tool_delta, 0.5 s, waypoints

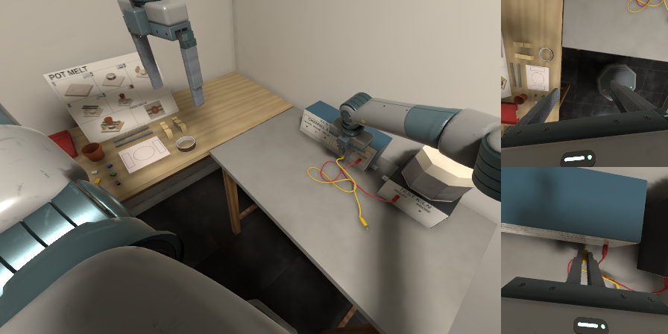R 365 567 549, 26 94 21, 63 0 -77, 11. L -170 238 437, 0 100 0, 82 0 -57, 128. Camera 1482, 0 76 65, 100 0 0

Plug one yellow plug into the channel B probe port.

R513499505500500500489 L500500500
